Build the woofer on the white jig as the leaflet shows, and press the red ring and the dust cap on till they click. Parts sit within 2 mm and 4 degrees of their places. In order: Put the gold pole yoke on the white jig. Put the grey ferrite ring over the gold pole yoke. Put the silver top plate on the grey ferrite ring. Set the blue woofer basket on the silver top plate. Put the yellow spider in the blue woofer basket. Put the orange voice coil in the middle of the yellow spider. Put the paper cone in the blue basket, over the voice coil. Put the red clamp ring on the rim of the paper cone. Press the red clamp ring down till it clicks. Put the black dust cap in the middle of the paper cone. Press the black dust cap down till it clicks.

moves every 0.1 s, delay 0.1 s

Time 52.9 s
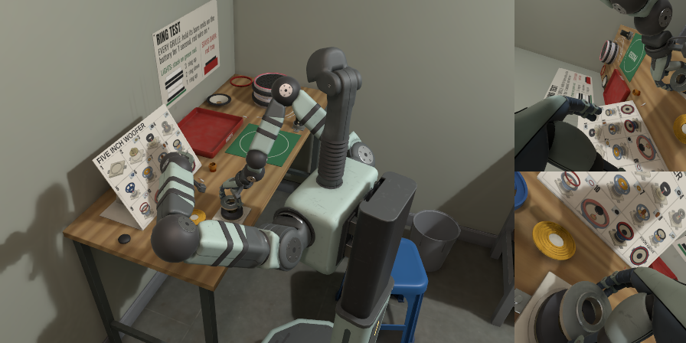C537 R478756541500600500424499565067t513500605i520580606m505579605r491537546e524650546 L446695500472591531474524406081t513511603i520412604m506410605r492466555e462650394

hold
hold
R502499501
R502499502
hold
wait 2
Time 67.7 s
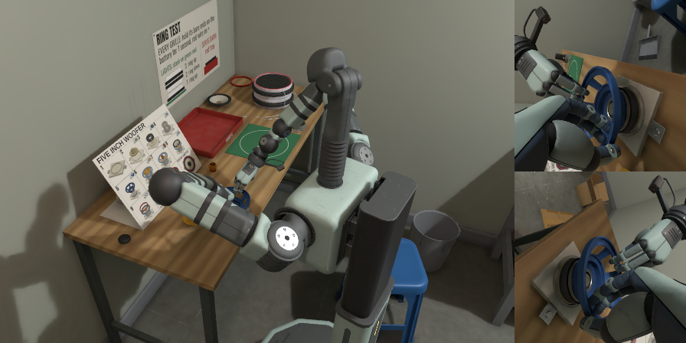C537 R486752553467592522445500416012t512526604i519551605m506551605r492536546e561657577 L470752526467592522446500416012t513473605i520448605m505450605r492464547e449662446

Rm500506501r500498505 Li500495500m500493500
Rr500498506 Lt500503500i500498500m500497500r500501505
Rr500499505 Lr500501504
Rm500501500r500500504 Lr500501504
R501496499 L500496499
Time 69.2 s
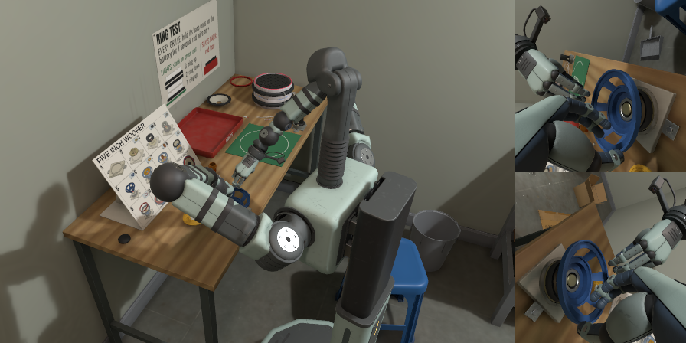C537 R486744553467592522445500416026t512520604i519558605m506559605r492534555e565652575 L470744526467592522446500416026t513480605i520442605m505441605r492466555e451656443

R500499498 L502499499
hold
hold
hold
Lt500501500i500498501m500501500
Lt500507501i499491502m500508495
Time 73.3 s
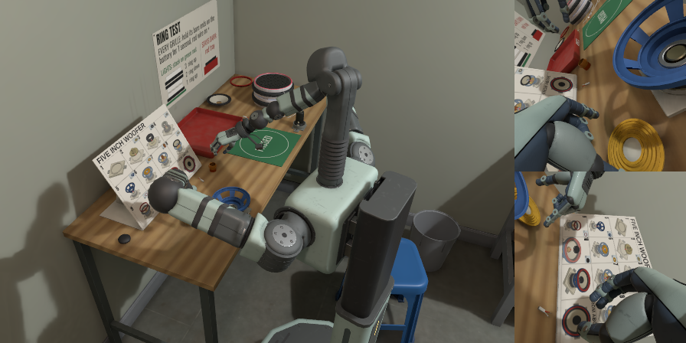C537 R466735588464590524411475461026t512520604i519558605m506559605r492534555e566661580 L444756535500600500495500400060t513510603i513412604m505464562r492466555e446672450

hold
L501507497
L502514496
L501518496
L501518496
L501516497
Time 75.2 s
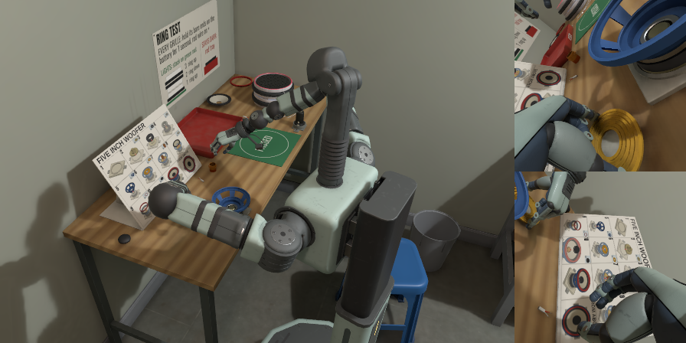C537 R466735588464590524411475461026t512520604i519558605m506559605r492534555e566661580 L444767533500600500495500400056t513508604i513416605m505464561r492466554e445678451

Lm500500498r500500498
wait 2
L500492499m500500499r500499499
L500481499
L502468499500499500500t500493501
L505458500500497500500i500499500m500500499e504477492
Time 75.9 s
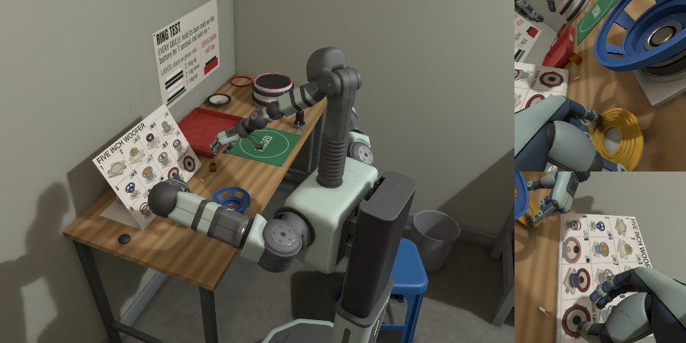C537 R466735588464590524411475461026t512520604i519558605m506559605r492534555e565661580 L444763533500600500494500400049t513504605i513420606m505464558r492466551e445675451

L514456502500494500500t500504499i500494498m500500502r500500502
L516469502500494500500t500502499i500497498m500500505r500501504
L509487500t500499500i500499500m500500504
L502498499500499500500t500501500i500496499
L499500499t500501500i500497499m500500501r500500501
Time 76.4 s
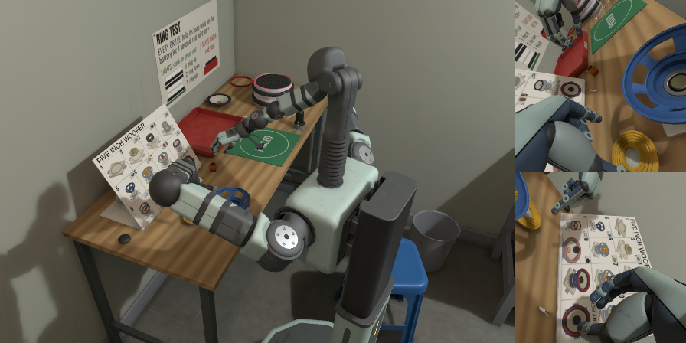C537 R467735588464590524411475461026t512520604i519558605m506559605r492534555e565661580 L450747534500600500502500400048t513502605i513420607m505464562r492466554e448665448

Lt500496500i500501500m500500499r500499500
Li500502500m500500498r500500498
Li500499500
L499502499500497500500t500502500i500495499
L497506499500494500500t500508500i500492498m500500501r500500501
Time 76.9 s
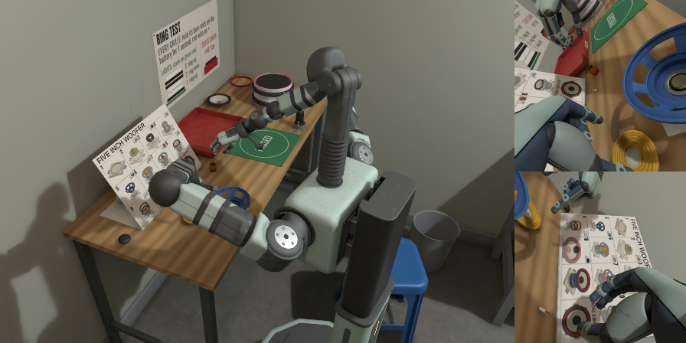C537 R466735588464590524411475461026t512520604i519558605m506559605r492534555e565661580 L449747534500600500502500400043t513499605i513422607m505464560r492466554e448665448

L495510500500490500500t500511498i500491497m500500502r500500502
L494513500500487500500
L494514500500487500500t500505499
L494513500500487501500
L494510500500489501500
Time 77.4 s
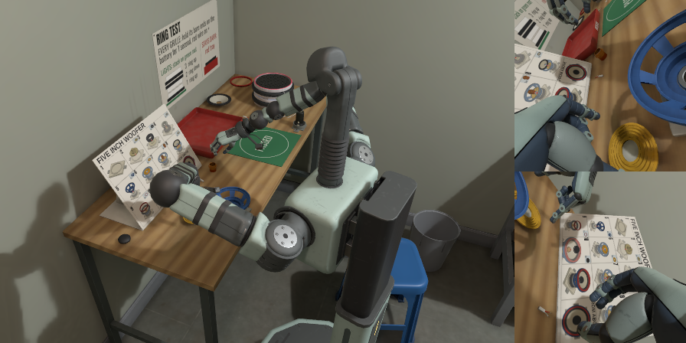C537 R466735588464590524411475461026t512520604i519558605m506559605r492534555e565661580 L446753535500600500521500402058t513510603i513415605m505464562r492466555e448667451

L496508500501492500500
L498504499501496500500
hold
hold
hold
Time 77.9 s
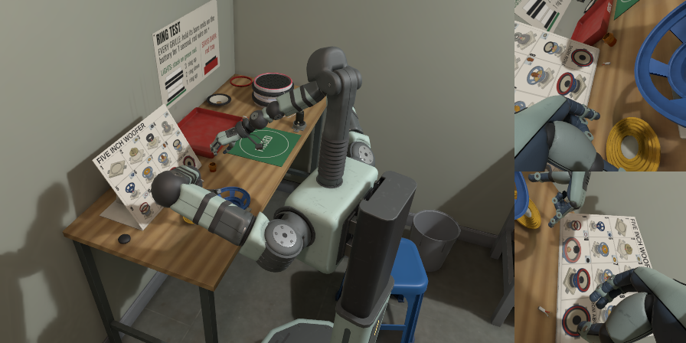C537 R466735588464590524411475461026t512520604i519558605m506559605r492534555e565661580 L444756535500600500533500406059t513511603i513415605m505464562r492466555e448670453

L501507499
L501515499
L501519499
L500518499500499500500
L500515499
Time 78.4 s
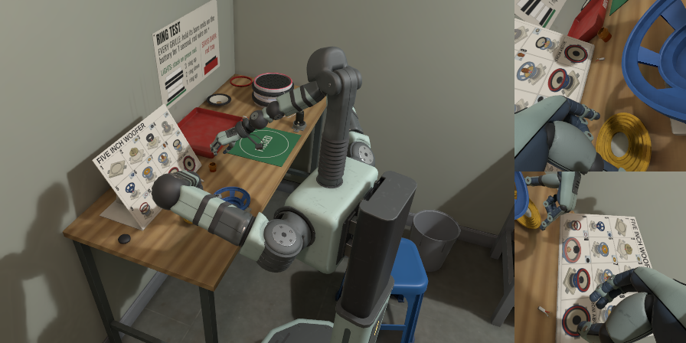C537 R466735588464590524411475461026t512520604i519558605m506559605r492534555e565661580 L444763535500600500533500406059t513511603i513415605m505464562r492466555e447673454

L501511499500500500500
L501506498
hold
hold
hold
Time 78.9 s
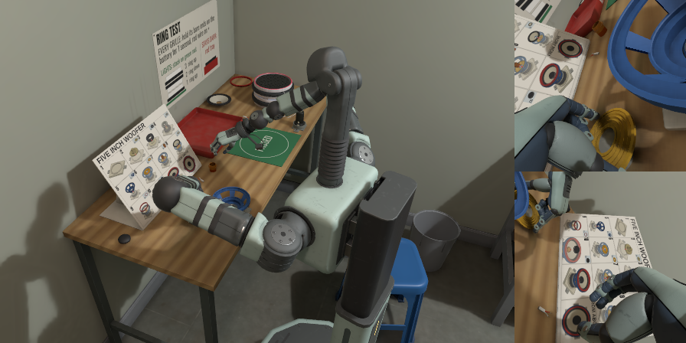C537 R466735588464590524411475461026t512520604i519558605m506559605r492534555e565661580 L444767535500600500533500406059t513511603i513415605m505464562r492466555e447676456

L500487499
L500475499e501488495
L500471499e502485494
L500474499e502487495
L500484499
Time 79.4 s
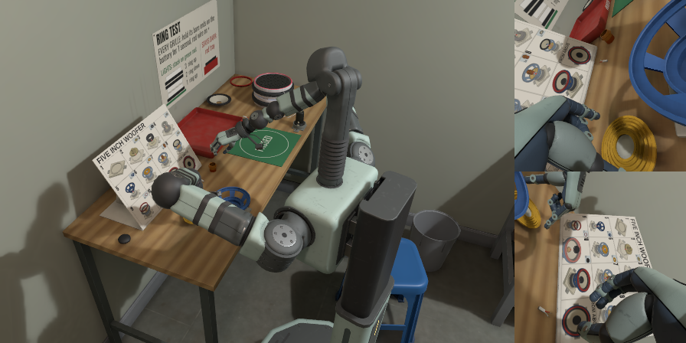C537 R466735588464590524411475461026t512520604i519558605m506559605r492534555e566661580 L444758535500600500533500406059t513511603i513415605m505464562r492466555e448671454

hold
hold
hold
L501507499
L501516499
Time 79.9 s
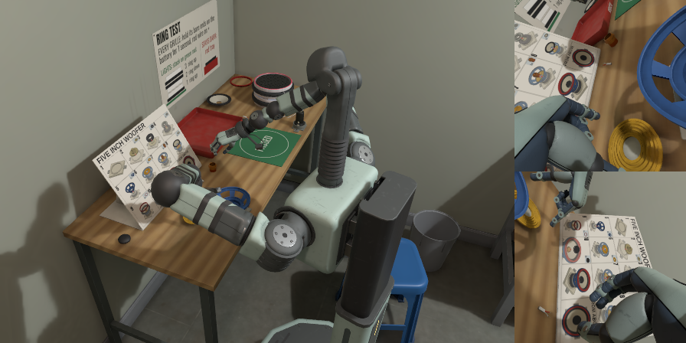C537 R466735588464590524411475461026t512520604i519558605m506559605r492534555e565661580 L444755535500600500533500406059t513511603i513415605m505464562r492466555e448669453

L501521498
L500521498
L500518498
L501513498
L501506499
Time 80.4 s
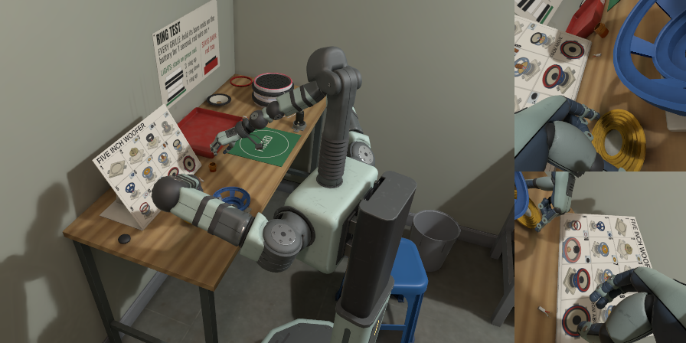C537 R466735588464590524411475461026t512520604i519558605m506559605r492534555e565661580 L444766535500600500533500406059t513511603i513415605m505464562r492466555e447675455

hold
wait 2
Lt500497501i500503500
Lt500495501i500504500
Lt500499500i499500500
Lt500495501i500501500m500500499r500500499
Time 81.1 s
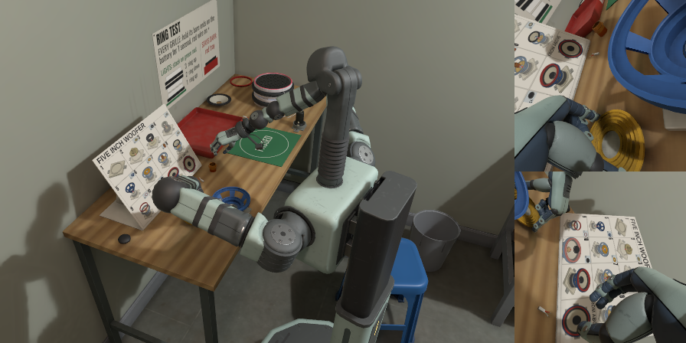C537 R466735588464590524411475461026t512520604i519558605m506559605r492534555e565661580 L444767535500600500533500406057t513510603i513418606m505464562r492466555e447676455

Lm500500498r500500498
Lt500493502i501506501m500500497
Li500507501r500500498
Lm500500498
Lm500500498r500499498
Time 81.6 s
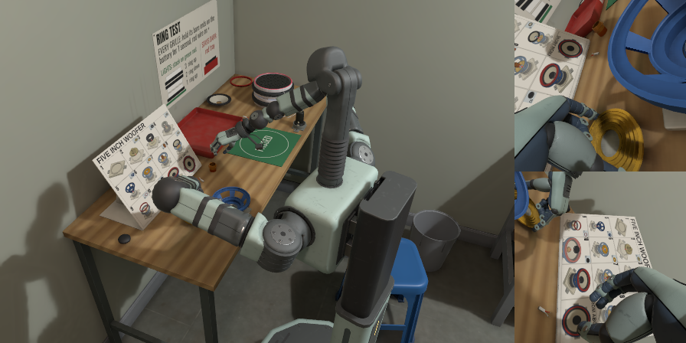C537 R466735588464590524411475461026t512520604i519558605m506559605r492534555e565661580 L444767535500600500533500406055t513509604i513418606m505464559r492466553e447676455

L500494498
L500483499
L502469500
L506457500
L514453501500499500500e508473494
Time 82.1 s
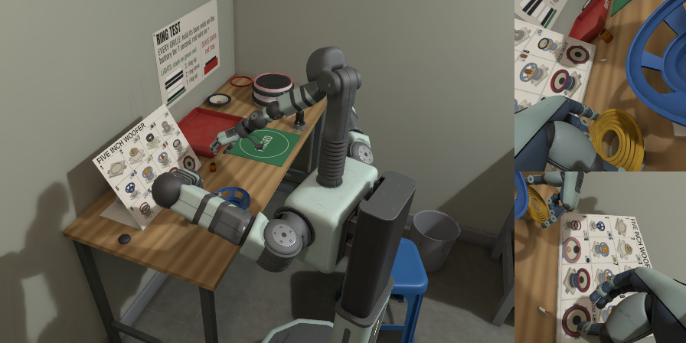C537 R466735588464590524411475461026t512520604i519558605m506559605r492534555e565661580 L445758535500600500533500406055t513509604i513418605m505464557r492465551e448672454

L525456502500497500500
L536466504500496500500
L546481505499495500500
L551493505500495500500
L550500505500495500500
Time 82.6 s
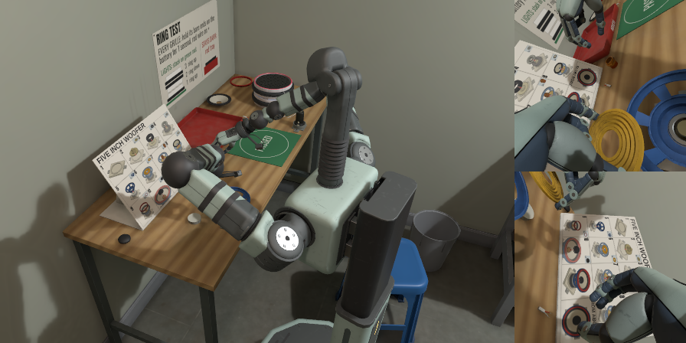C537 R466735588464590524411475461026t512520604i519558605m506559605r492534555e566661580 L463741537500600500540500408055t513509604i513418605m505464557r492465551e455657456

L541507504500495500500
L526516502
L512517500
L503510498
L500502498
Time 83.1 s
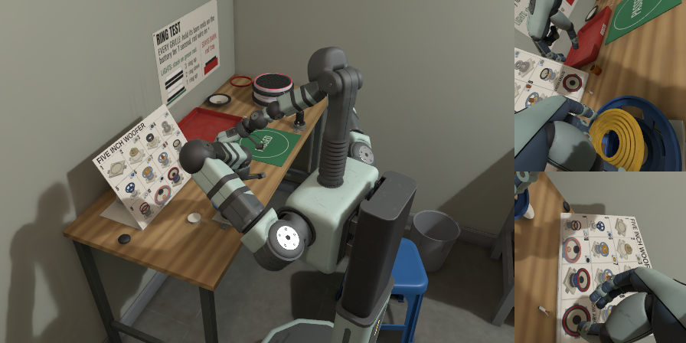C537 R466735588464590524411475461026t512520604i519558605m506559605r492534555e565661580 L478747540500600500545500411055t513509604i513418605m505464557r492465551e464657469

hold
hold
L499508500499500499500
L497516501498500498500e495515506
L497518501498500499500e495516506
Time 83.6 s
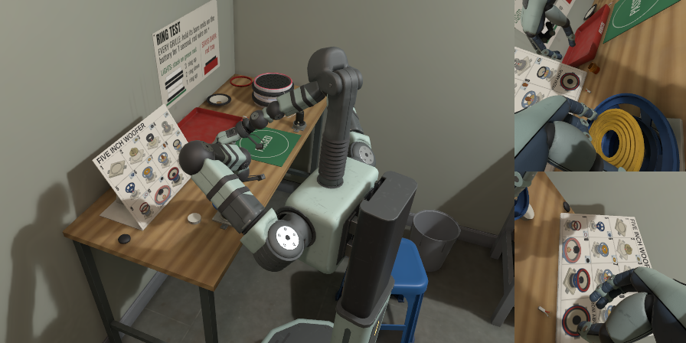C537 R467735588464590524411475461026t512520604i519558605m506559605r492534555e565661580 L478749540501600499545498411055t513509604i513418605m505464557r492465551e463659470

L499514499
L501510498
L501506498
L501503499
hold
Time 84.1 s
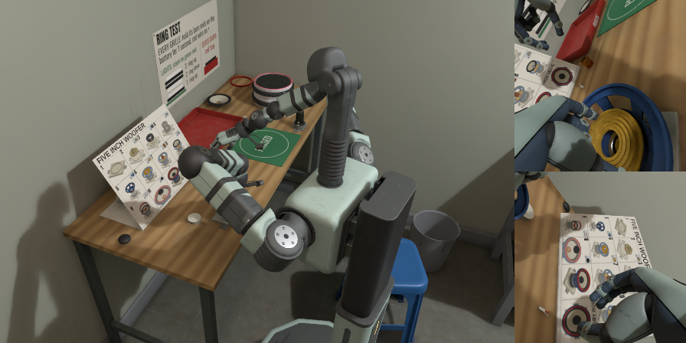C537 R467735588464590524411475461026t512520604i519558605m506559605r492534555e565661580 L477755540501600497545497411055t513509604i513418605m505464557r492465551e462664472

hold
hold
L500500497t499494502i501506501
hold
hold
hold
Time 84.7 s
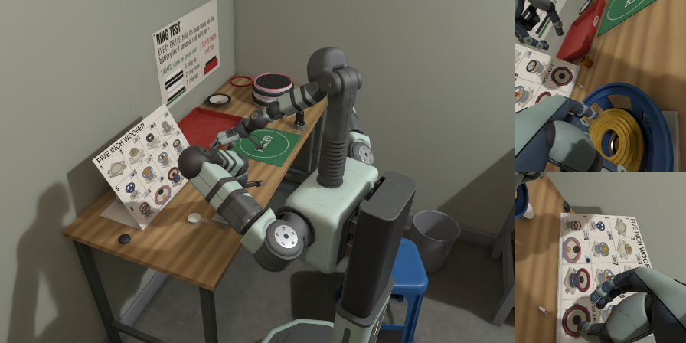C537 R466735588464590524411475461026t512520604i519558605m506559605r492534555e565661580 L477756540501600498545497411055t512508604i513417605m505464557r492465551e462664472

Lt500498501i500503501
Lt500501500i500501500
Li499500500
Lt500501500i500499500
Lt500501500
Li500499500
Li500499500
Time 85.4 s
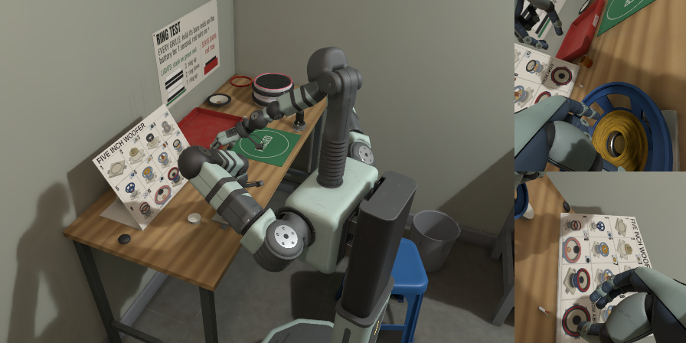C537 R466735588464590524411475461026t512520604i519558605m506559605r492534555e565661580 L477756540501600497545497411058t512509604i513415605m505464557r492465551e462664472

hold
Lt500499500i500499500m500500501r500500501
Li500499499m500500503r500501502
Lt501500500m500500504r500501503
Lr500500503
Lr500500502
Li500497499
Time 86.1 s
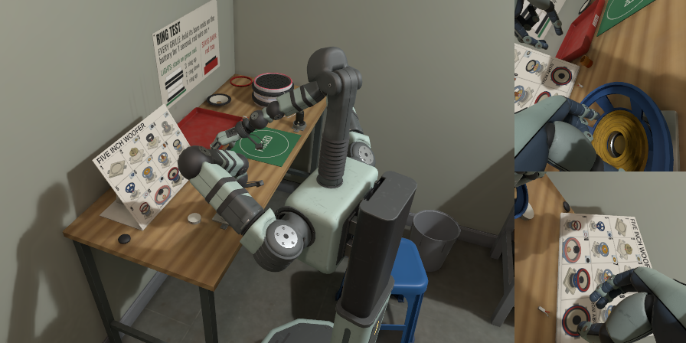C537 R466735588464590524411475461026t512520604i519558605m506559605r492534555e565661580 L477756540501600497545497411057t513509603i513415605m505464561r492466555e462664472

Li500496499
hold
Li500498499
R499501501499501499500t500497500i500503500m500503500 L500494498t500493501i500504501m500500501
R497504505497503497500t500493500i500507500m500506500 L500483499t500491501i500508501
R494507509495506495500t500490500i500510500m500509500 L498471498i500508501
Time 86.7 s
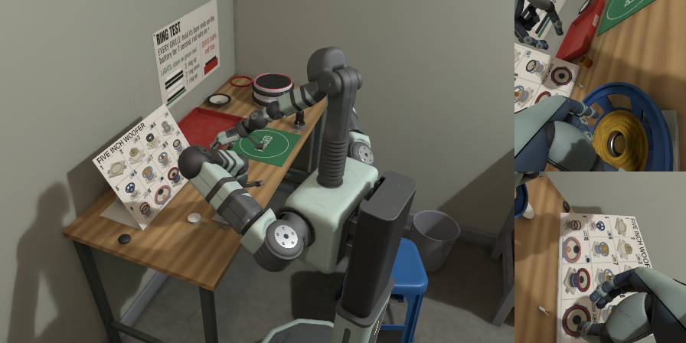C537 R466735588464590524411475462027t512520604i519559605m506560605r492534555e565661580 L477755540501600497545497411057t513508604i513413604m505464562r492466555e462663472

R492511513494509494500 L493461494502499501500t500487502i500515502m500500499
R491514516493510492500 L483463487504499503500t500499500i500501500m500499500
R490515518492511491500 L470477478507500506500t500488500i500512500m500500499e484490466
R488515519491511492500 L461489471509500509500t501472496i501527496m500500498r500500498e477499460
R488516519491511492500 L457495469509500509500t500501500i500499500m500500501r500500501e476505456
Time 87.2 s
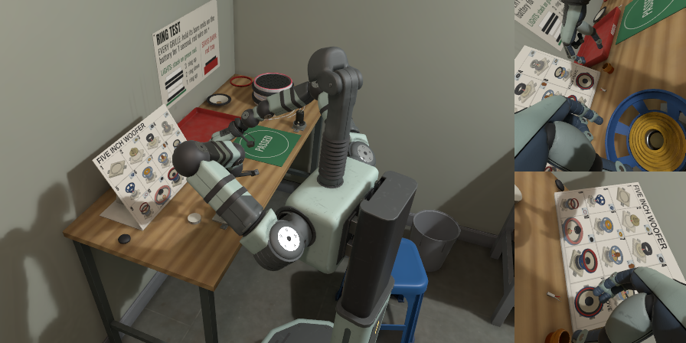C537 R462742596480596517404483479046t512510604i519569605m506568605r492534555e555664579 L470739535496600503545505411038t513495605i513426606m505463562r492466555e459653459

R490515519492511491500 L457496469509500509500t500514500i500485500r500500501e477509452
R491514518492511492500 L458495469510500509500e478514447
R493512516493510493500 L459495469510500509500i500492499e480520443
R494509512495507495500 L460496470509500509500t500503499
R496505507497504497500 L464497473508500508500
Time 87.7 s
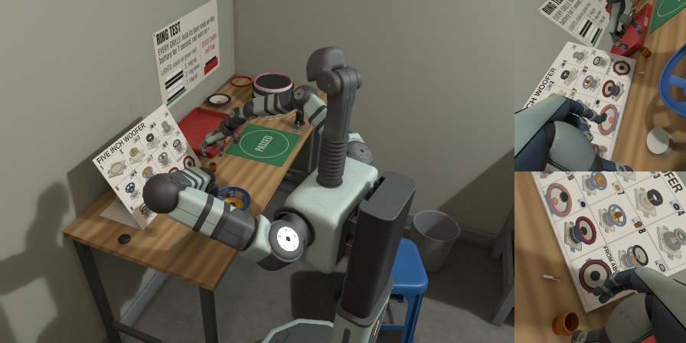C537 R457751606497600503400497501046t512510604i519569605m506568605r492534555e542673577 L446736519480596521542528414043t513499605i513422606m505463563r492466555e448659431

R499502503499502498500 L472498479506500506500
L482498486504500504500
L493498494
L499499499500500501500
hold
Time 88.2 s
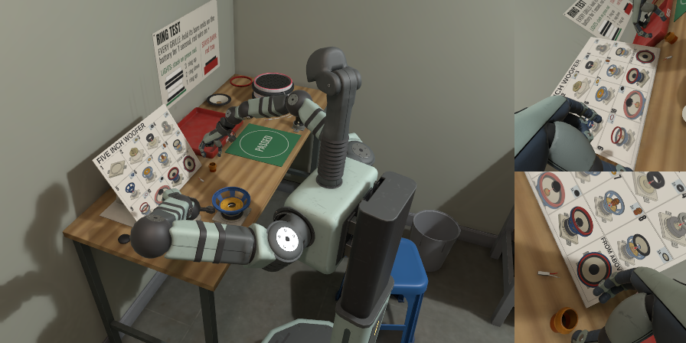C537 R456752608501600500400501505046t512510604i519569605m506568605r492534555e538676576 L433735510471591531539541417045t513500604i513422605m505463563r492466555e445668412

hold
hold
hold
L502499500
hold
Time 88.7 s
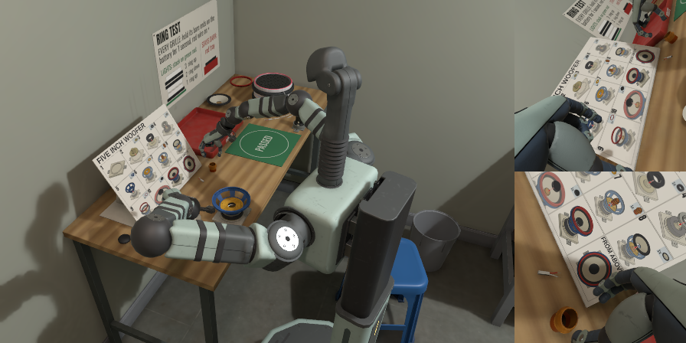C537 R456752608501600500400500505046t512510604i519569605m506568605r492534555e538676576 L432735510470591530539540417045t513500604i513422605m505463563r492466555e445668412

L502499500
hold
hold
R501508499
R501516499500500501500
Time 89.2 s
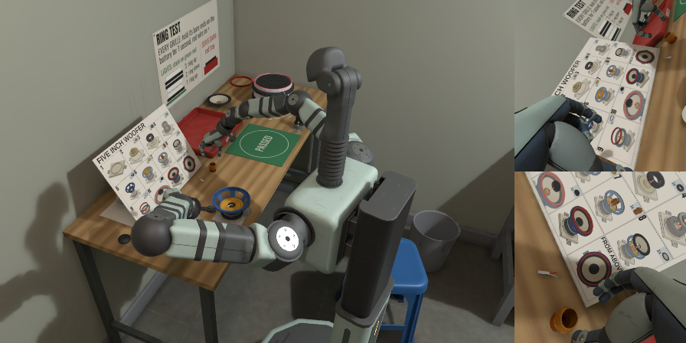C537 R456753608500600500400500505046t512510604i519569605m506568605r492534555e538676576 L433735510470591530539540417045t513500604i513422605m505463563r492466555e445668412

R501520499
R501520500
R501517499
R501512499
R501506499
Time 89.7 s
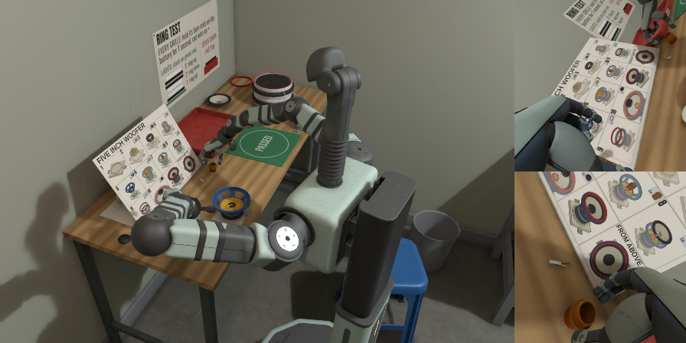C537 R456763608500600500400500505046t512510604i519569605m506568605r492534555e537683576 L433735510470591530539540417045t513500604i513422605m505463563r492466555e445668412

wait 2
Rt500503500i500498500m500498500
Rt500506500i500495500m500495500
Rt500509500i500492500m500491500
Rt500511500i500490500m500490500
Rt500510500i500489500m500492500
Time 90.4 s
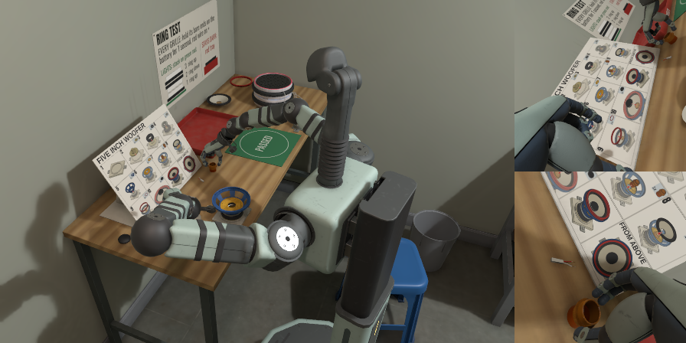C537 R456764608500600500400500505036t512515604i519564605m506563605r492534555e536684576 L433735510470591530539540417045t513500604i513422605m505463563r492466555e445668412

Rt500503500i500495500m500495500
Ri500499500m500498500
Rt501506498i500499499m499497498r500500499
Rt502512497i500496499m499495498r500500497
Rt502514496i499494498m500494497
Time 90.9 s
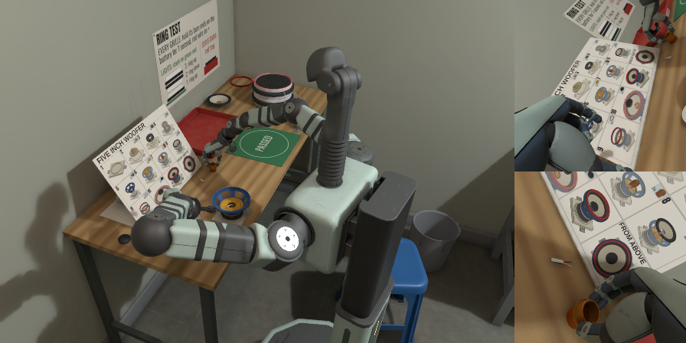C537 R456764608500600500400500505025t512520605i520557606m506557606r492534555e536684576 L433735510470591530539540417045t513500604i513422605m505463563r492466555e445668412

Rt501512497r500500498
Rt500508498i499495499m500494498r500500498
Rr500500498
Rr500500498
Rr500500498
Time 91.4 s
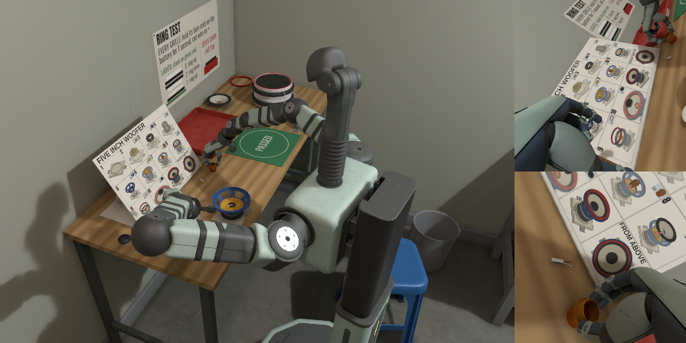C537 R456764608500600500400500505024t512521604i520557605m505558605r492534551e536684576 L433735510470591530539540417045t513500604i513422605m505463563r492466555e445668412

R501497499
R501488499i500496499r500501498
R502476499
R503465496
R504458490499499500500
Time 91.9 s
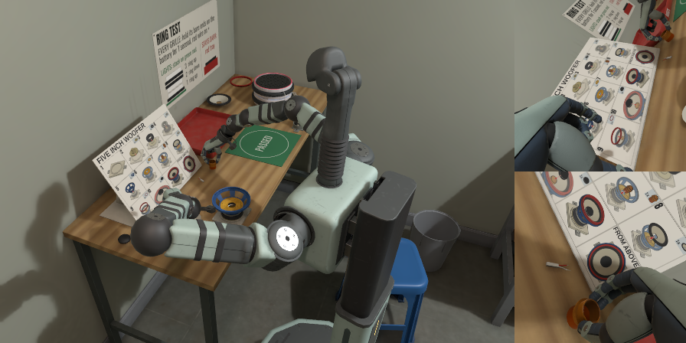C537 R456759608500600500400500505024t512521604i520557605m505558605r492535548e537681576 L433735510470591530539540417045t513500604i513422605m505463563r492466555e445668412

R507457481499498500500r500501499
R510462472500497500500
R512472463500496500500e518473498
R514482456500496500500t501510498i499495499m500494498e519478498
R516491453500495500500t501511498i499494499m500493498e517482498
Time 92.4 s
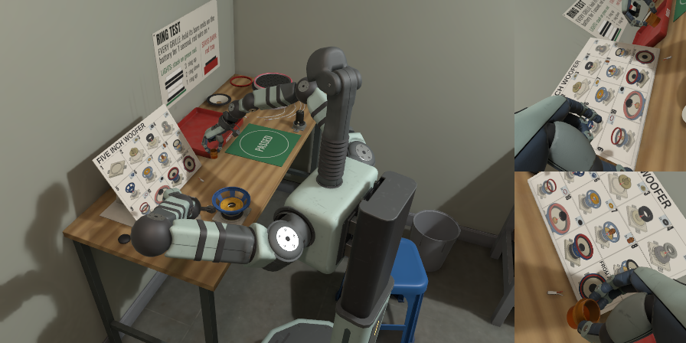C537 R460739596499600500400499501024t512521604i520557605m505558605r492536547e546663575 L433735510470591530539540417045t513500604i513422605m505463563r492466555e445668412

R516496452500495500500t501513497
R516498452500495500500m500492497
R516499452499494500500i499494498
R516499452499494499500
R516499452500495499500
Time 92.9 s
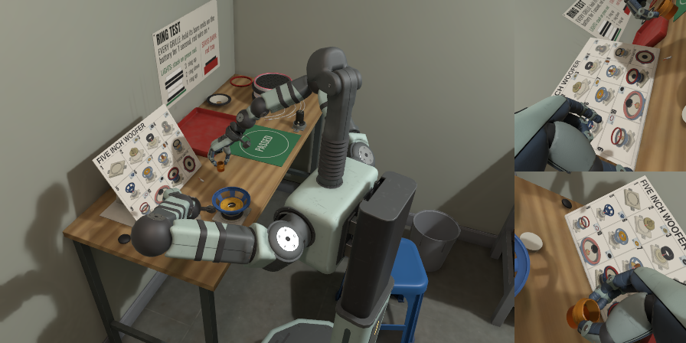C537 R468737571499600500400499492023t512521604i520557605m506558606r492536547e555654574 L433735510470591530539540417045t513500604i513422605m505463563r492466555e445668412

R516499451500495500500
R515501452500495500500t501511498
R514509458500495500500t502512497e493500497
R512517465499496500500
R508522478499498500500t502511497i499495499m499493497
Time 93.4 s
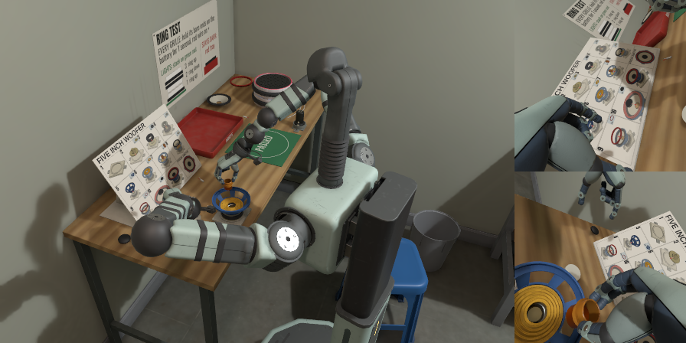C537 R476739545499600500402500482023t512521604i520556605m506557606r492536547e555649570 L433735510470591530539540417045t513500604i513422605m505463563r492466555e445668412

R504521490t501509498i500496499m499494498
R502513497
hold
Ri499496499
hold
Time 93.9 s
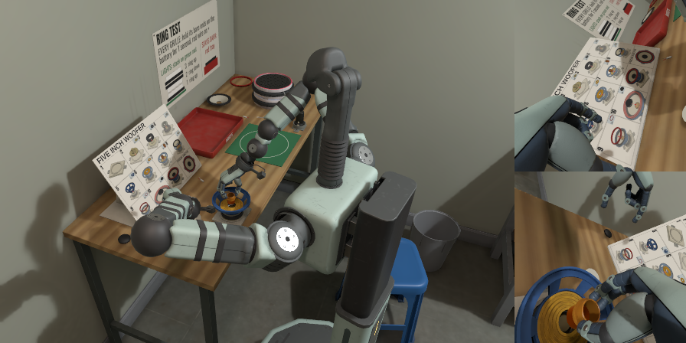C537 R478747539500600500402499480023t513521604i520557605m505557606r492536547e550653571 L433735510470591530539540417045t513500604i513422605m505463563r492466555e445668412

hold
hold
R500500501
hold
R501500501
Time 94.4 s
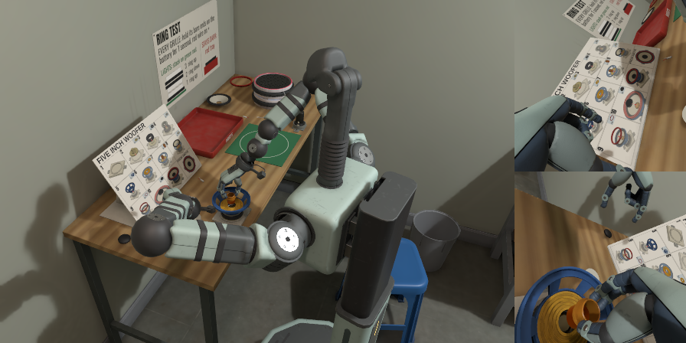C537 R478747540500600500402499480024t513521604i519557605m505557606r492536547e550653571 L433735510470591530539540417045t513500604i513422605m505463563r492466555e445668412

hold
R501499500
Rt499509498
R501500500
R501503500
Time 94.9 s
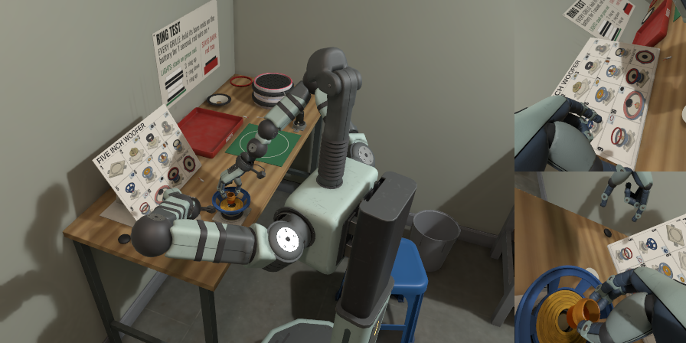C537 R478747540500600499402499480024t513521604i519557605m505557606r492536547e550653571 L433735510470591530539540417045t513500604i513422605m505463563r492466555e445668412

R501505500
R501505499500500501500
R502505499
R502505500
R502505500
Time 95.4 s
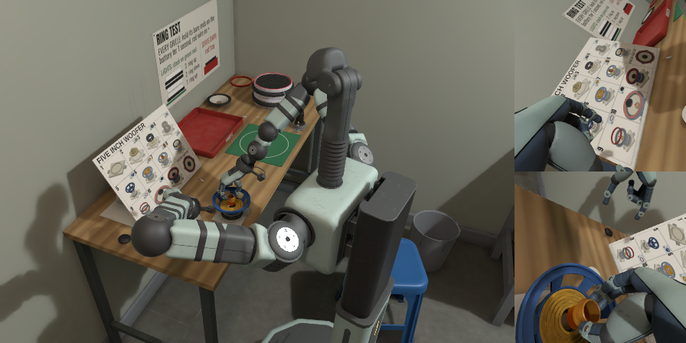C537 R478750540499600499402499480023t511521604i519557605m505557606r492536547e549655572 L433735510470591530539540417045t513500604i513422605m505463563r492466555e445668412

R501505500500500501500
R501505500
R501505500t502508498
R501505499
R501505499
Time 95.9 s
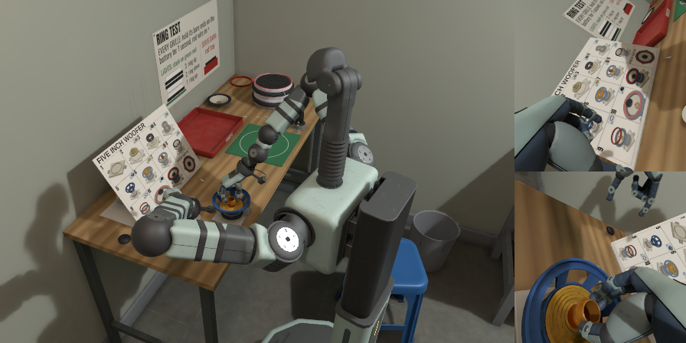C537 R478753540498600499402498480024t511521604i519557605m505557606r492536547e548657573 L433735510470591530539540417045t513500604i513422605m505463563r492466555e445668412

R501505500
R501505500
R501505500
R501504500
R501502500
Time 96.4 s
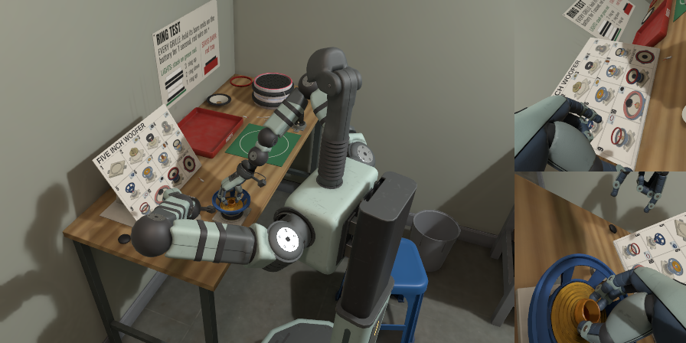C537 R478756540498600499402498480024t512521604i519557605m505557606r492536547e547659573 L433735510470591530539540417045t513500604i513422605m505463563r492466555e445668412

hold
hold
Rt500506499i500497499m500496498
Rt500501500i500499500m500499500
Rt500499500i500501500m500501500
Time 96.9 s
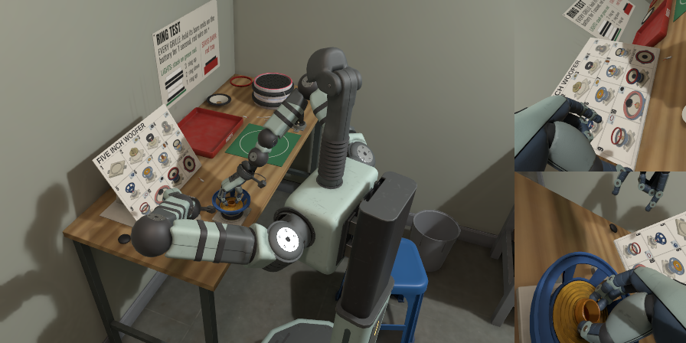C537 R478756540498600499402498480024t512521604i520557605m505557606r492536547e547659573 L433735510470591530539540417045t513500604i513422605m505463563r492466555e445668412

hold
Rt500499500i500501500m500502500
Ri500501500m500502500
Rt500496500i500504500m500504500
Rt500495500i500506500m500506500r500499503
R501500499r500499504
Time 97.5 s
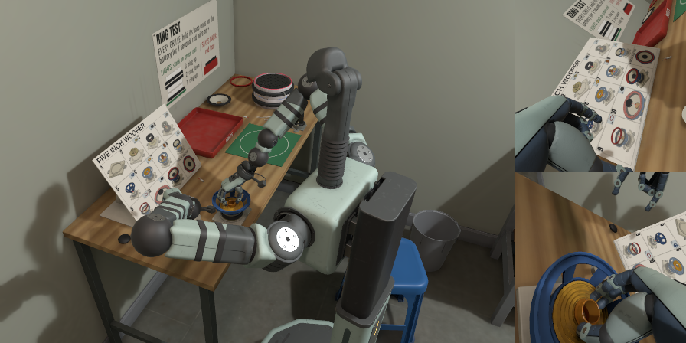C537 R478756540498600499402498480029t512518604i520560605m505560606r492536547e547659573 L433735510470591530539540417045t513500604i513422605m505463563r492466555e445668412

Rr500499505
Rr500499505
Rr500499504
R501496500
R501488500
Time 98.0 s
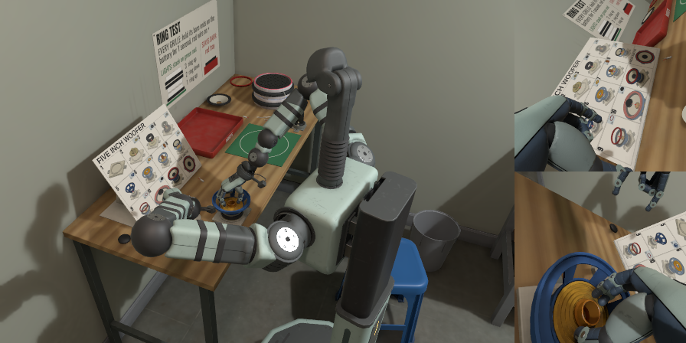C537 R478757540498600499402498480038t512514604i520564605m505565606r492534554e546659573 L433735510470591530539540417045t513500604i513422605m505463563r492466555e445668412

R501479500
R501472499
R501473499
R501484499
hold
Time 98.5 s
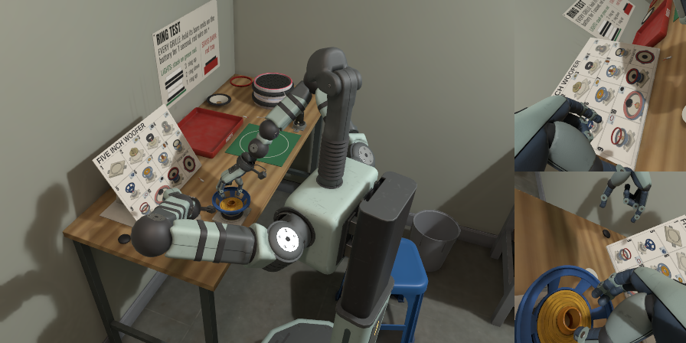C537 R478746540498600499402498480038t512514604i520564605m505565606r492534555e551652571 L433735510470591530539540417045t513500604i513422605m505463563r492466555e445668412

hold
hold
R505500511501503501500t500502500i500498500m500497499 L501489500
R509500524502507503500t500505500i500495500m500494499 L501477499
R513499536502511505500m500495500e525508514 L502466500500501501500
